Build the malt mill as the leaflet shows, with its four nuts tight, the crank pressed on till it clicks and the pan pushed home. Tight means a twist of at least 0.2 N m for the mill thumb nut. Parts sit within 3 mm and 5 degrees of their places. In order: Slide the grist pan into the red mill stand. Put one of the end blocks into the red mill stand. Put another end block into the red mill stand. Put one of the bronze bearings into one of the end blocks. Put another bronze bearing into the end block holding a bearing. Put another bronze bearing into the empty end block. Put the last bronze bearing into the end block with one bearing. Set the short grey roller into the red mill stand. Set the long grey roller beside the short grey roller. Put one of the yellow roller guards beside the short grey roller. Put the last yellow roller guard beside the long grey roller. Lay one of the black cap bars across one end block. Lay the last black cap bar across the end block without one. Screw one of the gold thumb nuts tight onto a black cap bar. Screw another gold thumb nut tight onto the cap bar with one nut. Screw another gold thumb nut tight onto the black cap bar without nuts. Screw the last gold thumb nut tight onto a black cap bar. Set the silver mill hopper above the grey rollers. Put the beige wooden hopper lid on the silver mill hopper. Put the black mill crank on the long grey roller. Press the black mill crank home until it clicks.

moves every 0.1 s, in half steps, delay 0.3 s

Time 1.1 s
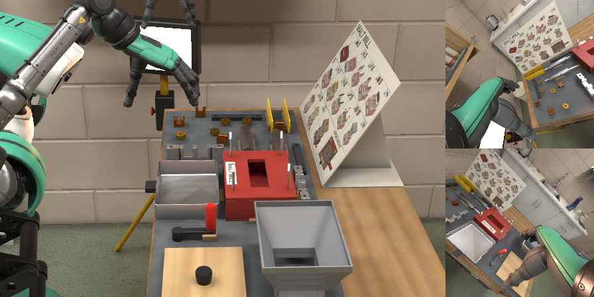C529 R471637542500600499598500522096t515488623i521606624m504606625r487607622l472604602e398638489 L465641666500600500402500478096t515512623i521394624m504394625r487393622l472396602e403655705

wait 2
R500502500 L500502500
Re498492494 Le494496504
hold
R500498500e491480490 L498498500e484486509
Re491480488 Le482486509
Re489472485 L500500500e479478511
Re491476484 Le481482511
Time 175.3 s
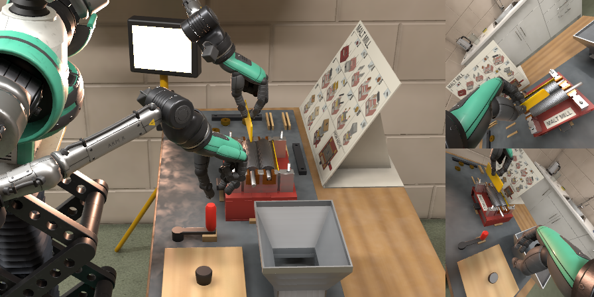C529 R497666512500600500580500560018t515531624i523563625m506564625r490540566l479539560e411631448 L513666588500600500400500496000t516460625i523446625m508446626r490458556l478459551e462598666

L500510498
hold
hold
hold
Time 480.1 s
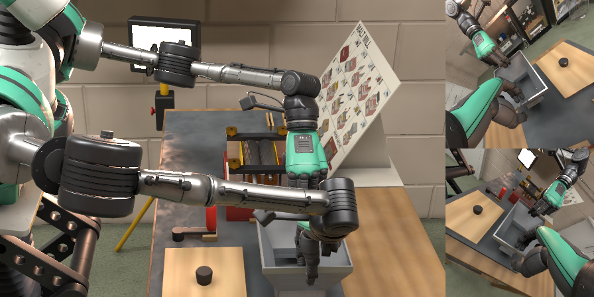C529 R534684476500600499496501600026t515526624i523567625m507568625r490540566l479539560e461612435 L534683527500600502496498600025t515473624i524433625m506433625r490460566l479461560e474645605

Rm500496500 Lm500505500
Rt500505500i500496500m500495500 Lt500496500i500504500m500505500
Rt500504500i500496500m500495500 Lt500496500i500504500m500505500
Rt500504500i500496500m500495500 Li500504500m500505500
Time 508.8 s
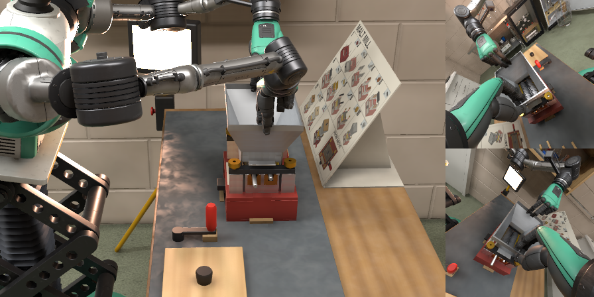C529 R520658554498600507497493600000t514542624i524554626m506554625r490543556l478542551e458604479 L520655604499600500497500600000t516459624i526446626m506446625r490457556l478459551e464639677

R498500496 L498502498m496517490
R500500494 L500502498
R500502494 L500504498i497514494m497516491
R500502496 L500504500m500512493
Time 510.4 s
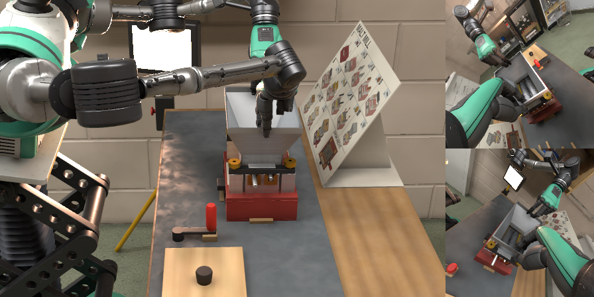C529 R520659554498600507497493600000t515541624i524553626m508554625r490543556l478542551e458604479 L519657604499600500497500600000t515459624i524447626m503447625r490457556l478459551e463640677

Rt500498500i500501500m501502500 Lt499502500i499499500m498499500
Rt499498500i499501499m500501499 Lt500502499i499498499m499499499
Rt500497500i499501499m500502499 Lt500502500i500496500m499498500
Rt500491500i500511499m499507499r500498503l500500502 Lt500509500i500488499m500490499r500500503l501502503
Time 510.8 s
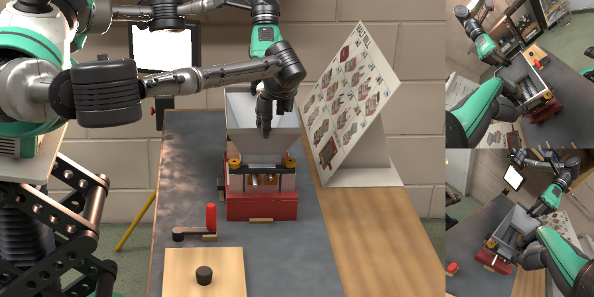C529 R520659554499600507497493600001t515540624i524556627m510556625r490543556l478542551e458604479 L519657604499600500497500600000t515461624i524445627m502445626r490457556l478459551e463640677

Ri500510499m498509500r501497504l500499503 Li500491499m502490500r500502506l501502505
Ri500507500m498506501r500498506l501498506 Li500495499m504493500r500501503l500501504
Rt500497500i500501500m498501501r500500504 Lm503499501r500502505l500500502
Ri500498500r500500503l500500503 Lm503501500r500501505l500500502
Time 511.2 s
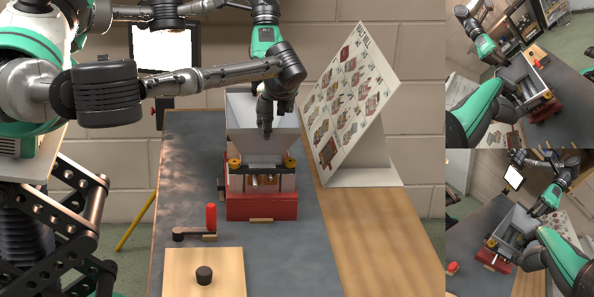C529 R520659553499600506497494600008t515536624i524559626m510560624r490542557l478541551e458604479 L519657604499600500497500600008t515464624i523440626m500441625r490457557l478459551e463640677

Rm499499500r500500502l500500502 Lm502501500
Rr500500502l500500502 Ll500500502
Rr500500502 Ll500500502
Rr500500502
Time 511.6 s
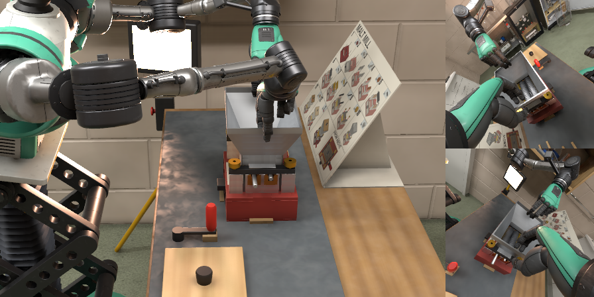C529 R520659553499600506497494600020t515530624i524566625m507565625r490541563l478540557e458604479 L519657604499600500497500600020t515471624i523435625m505435625r490459564l478460556e463640677

R500496500 L498494500
R498488500l501499501 L498486500l501500501
R496474496 L496470504
R493462485 L491452509500498500500
R490456469t500493500i500506500m500506500 L476442526500488500500
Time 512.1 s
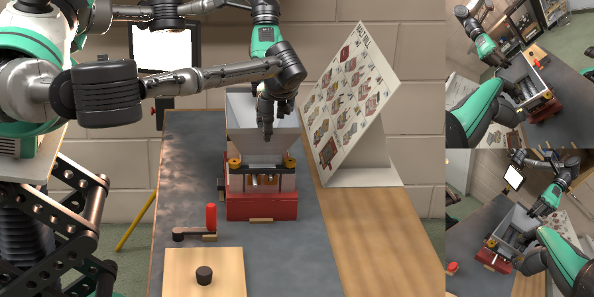C529 R520659553499600506497494600020t515530624i524565625m507565625r490540566l478540559e458604479 L519657604499600500497500600020t515471624i523435625m506436625r490459566l478461559e463640677

R487456453t500488500i500512500m500512500 L457446547500474500500
R485464451 L439464566500462500500e433488578
R486476463 L431488577500454500500e406488592
R491486479 L426510583500450500500e386492590
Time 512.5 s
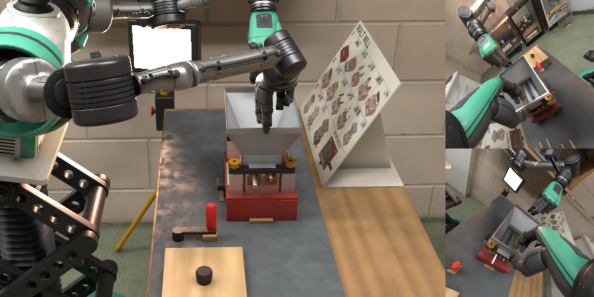C529 R519653550499600506497494600023t515528624i524566625m507566625r490540566l479539560e455602477 L517649606499600500494500600020t515471624i523435625m506436625r490459566l479461559e463637679

L426526583500450500500e372490582
R500498498 L428534581500452502500e361476571
L430540579500452502500e350454556
L433540576502450502500
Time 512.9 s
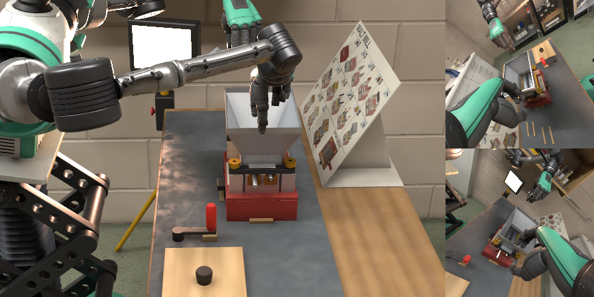C529 R517647543499600507497493600043t515518624i524576625m507576625r490540566l479539560e450602473 L505645622500600500464501593020t515471624i523435625m506436625r490459566l479461559e445635697

L435536570502446502500
L448528557500452500500
L467516538500464500500
L485508519500480500500
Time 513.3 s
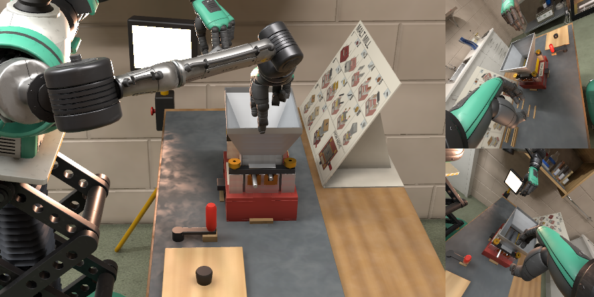C529 R517647542499600507497493600044t515518624i524576625m507577625r490540566l479539560e450602473 L491653638500600500434500575020t515471624i523435625m506436625r490459566l479461559e415626710

L495502508500492502500
L500500502
hold
hold
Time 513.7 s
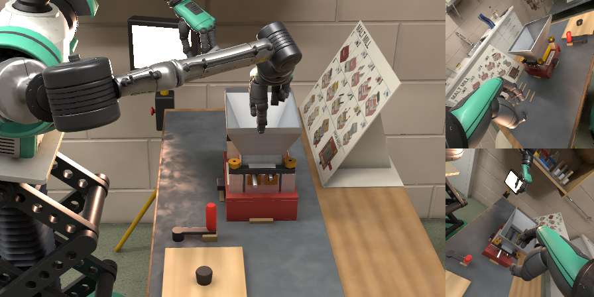C529 R516647542499600506497493600044t515518624i524576625m507577625r490540566l479539560e450602473 L483657647501600500416501555020t515471624i523435625m506436625r490459566l479461559e395615710

R498500498
R499506488498504500500
R496514472496510502500
R491526453492518503500
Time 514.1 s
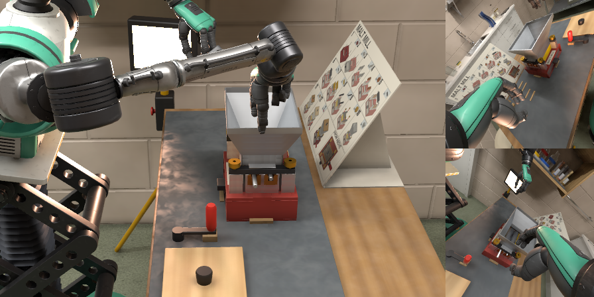C529 R517647542499600506497494600044t515518624i524576625m507577625r490540566l479539560e450602473 L483657647500600500416500554020t515471624i523435625m506436625r490459566l479461559e395615710

R486536437490524503500e462526463
R481544423488530503500e449538454
R476554412488534503500e437542452
R468558410488540503500e429546453
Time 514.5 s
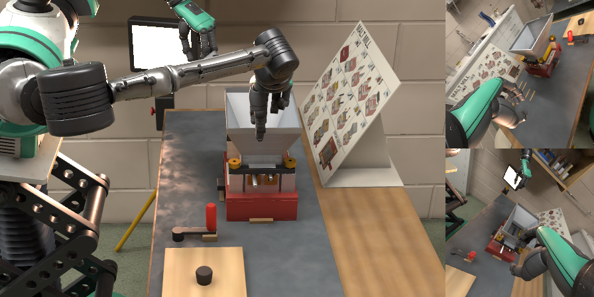C529 R516650537498600504503496600044t515518624i524577625m507577625r490540566l479539560e447603470 L483657647500600500416500554020t515471624i523435625m506436625r490459566l479461559e395615710

R462562413488544503500e419554454
R457564419490546501500
R453564427492546499500
R452558439494546498500
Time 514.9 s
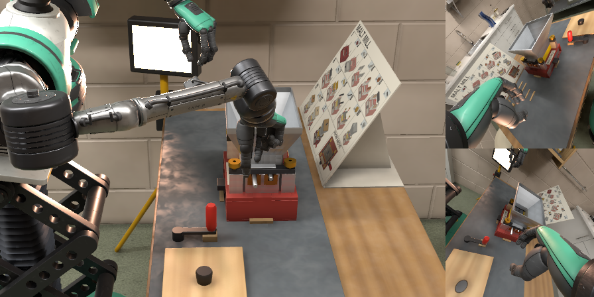C529 R510661520495600496527505596044t515518624i524577625m507577625r490540566l479539560e434612461 L483657647500600500416500554020t515471624i523435625m506436625r490459566l479461559e395615710

R455552453496544496500
R458544465498542494500
R462536475500538494500
R469528484503534492500e433558511
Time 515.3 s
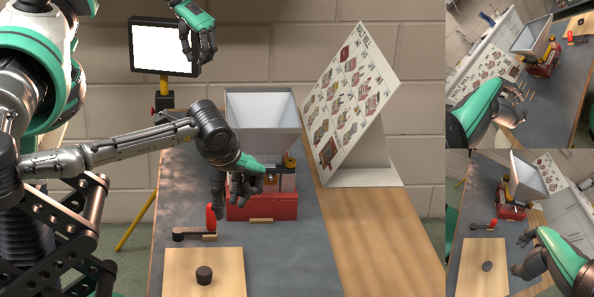C529 R500673505494600493557509582044t515518624i524577625m507577625r490540566l479539560e415625455 L483657647500600500416500554020t515471624i523435625m506436625r490459566l479461559e395615710

R477520490505530492500
R482514497505524492500
R486508499502516496500
R492504499502508498500
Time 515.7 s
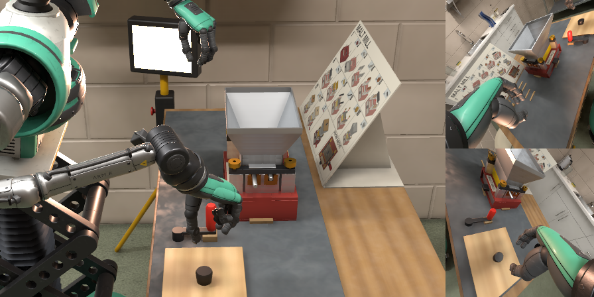C529 R493681500497600495578505563044t515518624i524577625m507577625r490540566l479539560e399637456 L483657647500600500416500554020t515471624i523435625m506436625r490459566l479461559e395615710

hold
hold
R500500500500500500500
hold
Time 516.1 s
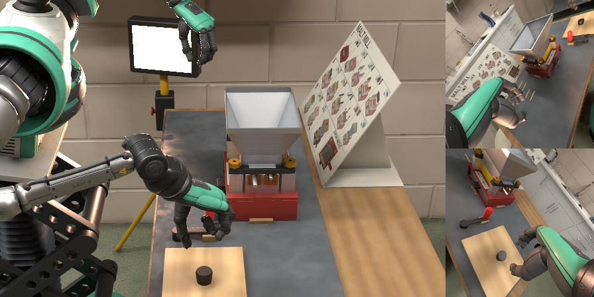C529 R490683500500600498585501552044t515518624i524577625m507577625r490540566l479539560e392643458 L483657647500600500416500554020t515471624i523435625m506436625r490459566l479461559e395615710

hold
R500508500
R502522500
R504540500
R504554500502498500500
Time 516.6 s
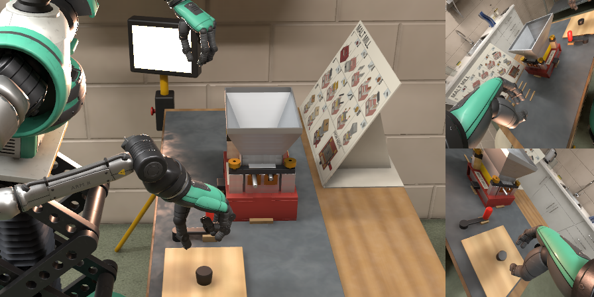C529 R490683500501600498585501552044t515518624i524577625m507577625r490540566l479539560e392643458 L483657647500600500416500554020t515471624i523435625m506436625r490459566l479461559e395615710

R504556498
R504548498
R502532500502500500500
R500518500
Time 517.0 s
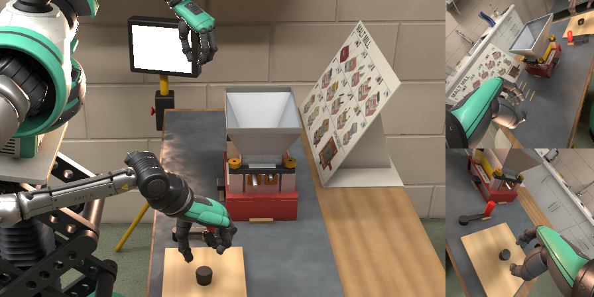C529 R491692500500600499585500553044t515518624i524577625m507577625r490540566l479539560e392643458 L483657647500600500416500554020t515471624i523435625m506436625r490459566l479461559e395615710

R500506500
hold
hold
R498502504
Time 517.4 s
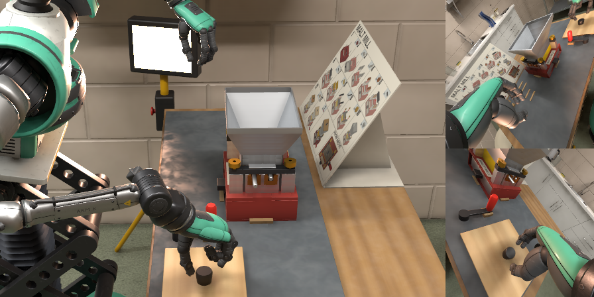C529 R491698500500600500585500553044t515518624i524577625m507577625r490540566l479539560e393643458 L483657647500600500416500554020t515471624i523435625m506436625r490459566l479461559e395615710

R495506508
R493516512
R495522514
R495526510498500502500
R498524506
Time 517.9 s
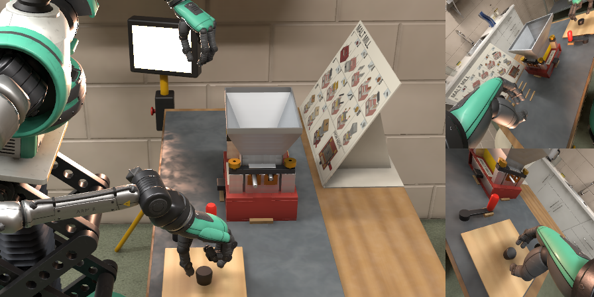C529 R491699501500600500585500553044t515518624i524577625m507577625r490540566l479539560e393643458 L483657647500600500416500554020t515471624i523435625m506436625r490459566l479461559e395615710

R500518502
R500510500
hold
hold
